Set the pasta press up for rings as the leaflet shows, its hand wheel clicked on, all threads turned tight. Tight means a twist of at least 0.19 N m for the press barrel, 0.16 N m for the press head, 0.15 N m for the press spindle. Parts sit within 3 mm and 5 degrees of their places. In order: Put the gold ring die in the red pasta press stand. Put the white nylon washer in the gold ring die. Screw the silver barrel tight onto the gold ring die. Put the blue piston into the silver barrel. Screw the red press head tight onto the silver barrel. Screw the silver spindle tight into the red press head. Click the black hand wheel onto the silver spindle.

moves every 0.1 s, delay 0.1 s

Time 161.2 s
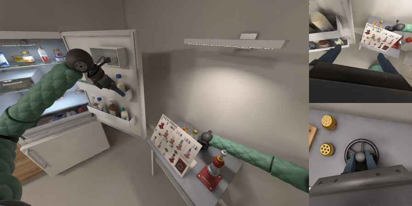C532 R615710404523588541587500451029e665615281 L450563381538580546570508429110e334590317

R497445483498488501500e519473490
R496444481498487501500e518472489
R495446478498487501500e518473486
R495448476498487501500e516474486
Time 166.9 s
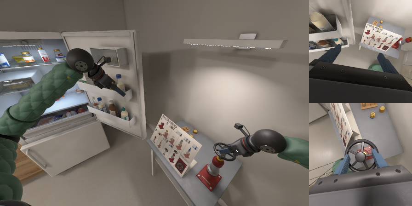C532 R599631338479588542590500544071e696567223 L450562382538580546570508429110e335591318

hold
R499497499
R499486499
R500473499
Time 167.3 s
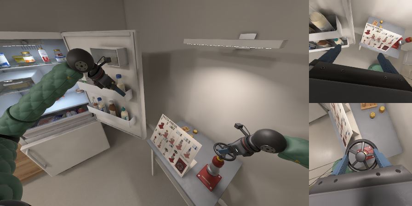C532 R599631338479588542590500544075e696567223 L450562382538581546570508429110e335591318

R500458499
R499450498
R499447499
R499452499
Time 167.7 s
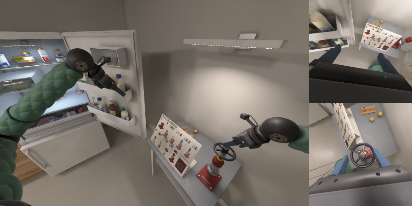C532 R599613338480588543590499544075e696564222 L450562382538580546570508429110e335591318

R499466499
R500480499
hold
R500499499
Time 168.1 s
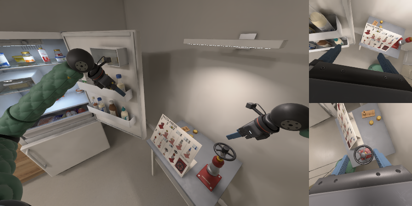C532 R599601338479588542590500544075e696561222 L451562382538581546570508429110e335591318

hold
hold
hold
hold
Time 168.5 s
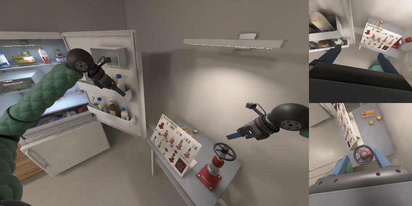C532 R599601338479588542590500544075e696561222 L450562382538580546570508429110e335591318

hold
hold
hold
hold
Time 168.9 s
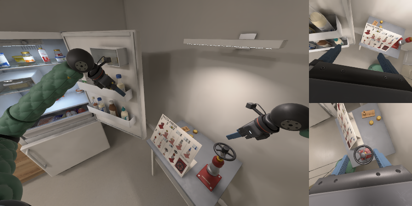C532 R599601338479588542590500544075e696561222 L450562382538581546570508429110e335591318

hold
hold
hold
hold
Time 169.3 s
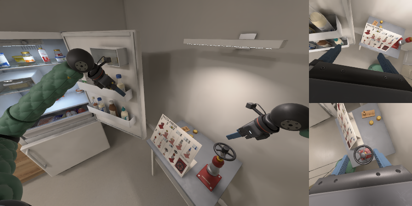C532 R599601338479588542590500544075e696561222 L450562382538581546570508429110e335591318

done
